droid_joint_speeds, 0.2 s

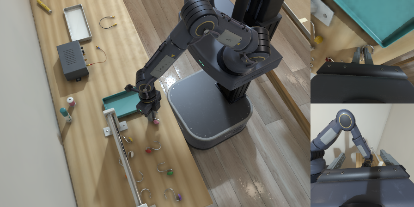R joints -4 -9 -10 125 71 71 50, 346 -81 1234, 25 97 -7, 94 -23 24, 110. L joints -26 53 -25 97 -20 38 146, 496 171 835, 4 21 -98, -87 -48 -13, 12. Torso joints 523. Camera 699 661 1959, -19 -42 -88, -88 47 -3

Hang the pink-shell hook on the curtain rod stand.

[0.00, 0.00, 0.00, 0.00, 0.00, 0.00, 0.00, 0.00, 0.00, 0.00, 0.00, 0.00, 0.00, 0.00, 0.00, 1.00, 0.000]
